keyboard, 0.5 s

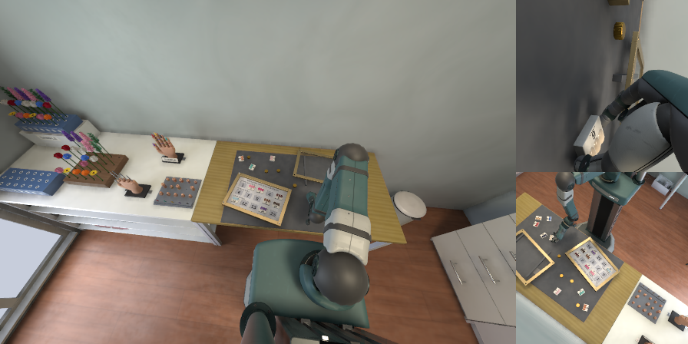R 355 943 445, 65 71 28, -40 0 92, 25, tips 15 19 125, 15 74 126, 6 44 63. Base. Camera 967, 0 83 56, 100 0 0

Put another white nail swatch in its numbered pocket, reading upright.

> a53 r47 w6 q6 j1 x15 thumb 0 -1 0 index 0 1 0
